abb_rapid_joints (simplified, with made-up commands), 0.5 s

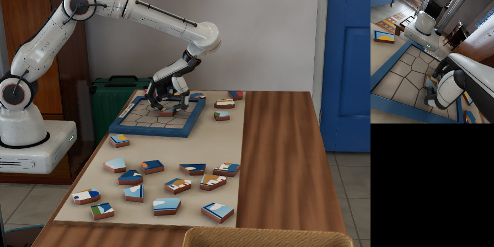R joints -11 34 79 -32 127 156, 548 120 37, -1 -1 -100, -98 20 1, 20, tips 24 38 154, 24 96 156, 9 64 89, -15 60 80, -31 60 72. Torso joints 385. Base. Camera 847 -1635 697, -13 92 -37, 99 12 -3
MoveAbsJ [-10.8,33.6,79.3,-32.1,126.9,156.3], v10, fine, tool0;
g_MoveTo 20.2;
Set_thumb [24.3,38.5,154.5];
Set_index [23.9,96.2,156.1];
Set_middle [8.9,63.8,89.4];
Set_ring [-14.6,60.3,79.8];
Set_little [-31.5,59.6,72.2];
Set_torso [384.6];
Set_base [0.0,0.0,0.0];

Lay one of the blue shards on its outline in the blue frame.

MoveAbsJ [-10.9,33.6,79.4,-32.0,126.7,156.4], v10, fine, tool0;
g_MoveTo 29.4;
Set_thumb [23.2,30.5,158.4];
Set_index [22.8,103.2,160.4];
Set_middle [8.9,62.8,97.4];
Set_ring [-14.3,56.8,83.6];
Set_little [-30.5,57.6,77.1];
